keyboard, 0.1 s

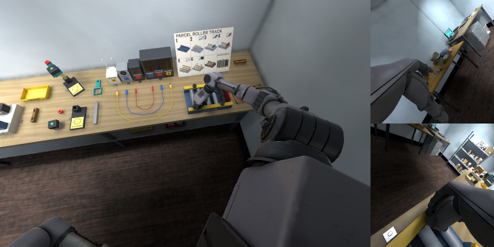R 100 846 464, 2 100 0, -84 1 -54, 22, tips 15 28 124, 22 64 125, 5 67 125, -11 40 64, -27 38 58. L -487 627 -348, 4 89 -45, 36 41 84, 96, tips 15 12 123, 26 -105 124, 5 -106 125, -16 -106 122, -40 -102 103. Base. Head -60 68. Camera 924, 0 93 37, 100 0 0

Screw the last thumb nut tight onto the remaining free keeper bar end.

R> e11 x15 index 0 -1 0 middle 0 -1 0 ring 0 0 -2 little 0 0 -1
